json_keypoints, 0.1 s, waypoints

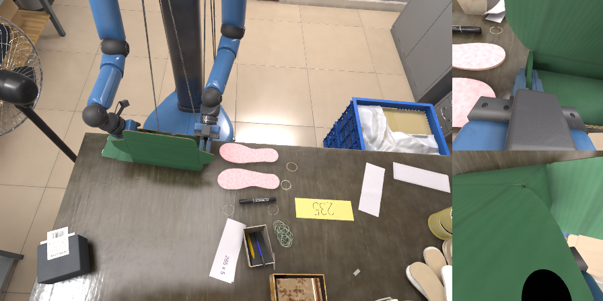R 451 -81 38, -16 50 -85, -4 -86 -50, 0. L 511 156 40, 88 -6 -48, -7 -100 -1, 12. Base. Camera 980 226 973, -47 1 -88, -6 100 5
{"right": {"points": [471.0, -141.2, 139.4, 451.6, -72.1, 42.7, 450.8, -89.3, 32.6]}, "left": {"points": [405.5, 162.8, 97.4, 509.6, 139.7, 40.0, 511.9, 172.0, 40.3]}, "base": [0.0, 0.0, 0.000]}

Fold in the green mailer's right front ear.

{"right": {"points": [471.2, -138.4, 138.6, 449.6, -68.8, 42.7, 448.7, -86.0, 32.5]}, "left": {"points": [405.1, 164.3, 94.5, 509.8, 143.5, 38.0, 511.7, 170.6, 38.2]}, "base": [0.0, 0.1, 0.001]}
